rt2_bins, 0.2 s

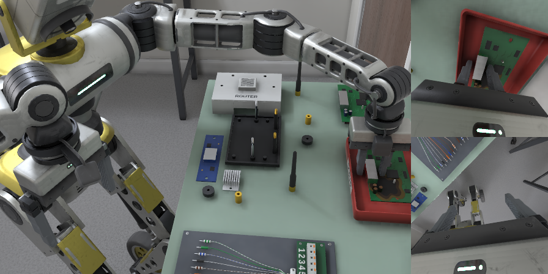R 301 -221 213, 0 0 -100, 0 -100 0, 110. L 597 268 20, 0 0 -100, 90 44 0, 34. Base. Camera 733 -459 725, -46 60 -66, 82 56 -7

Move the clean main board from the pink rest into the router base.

0 128 128 128 128 128 128 0 128 128 142 128 128 128 176 128 128 128
